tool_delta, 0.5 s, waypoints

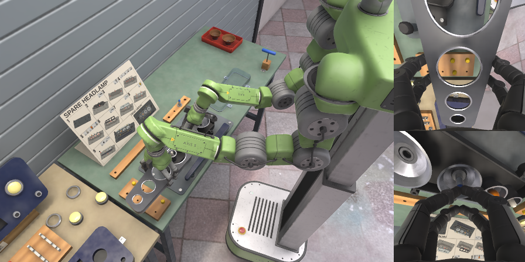R -42 1003 789, -37 93 1, -13 -4 -99, 0, tips 18 -3 146, 18 9 147, -18 6 146, -18 -6 146. L -132 935 527, 0 100 0, 83 0 -56, 91, tips 19 54 147, 18 -53 147, -18 -51 147, -18 52 146. Base. Camera 1094, 0 79 61, 100 0 0

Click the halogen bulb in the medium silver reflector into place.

R501501502501500500501t500506498i500489496m500491496r500508496 L499499500500500500485t501467497i498548492m498545491r498457492
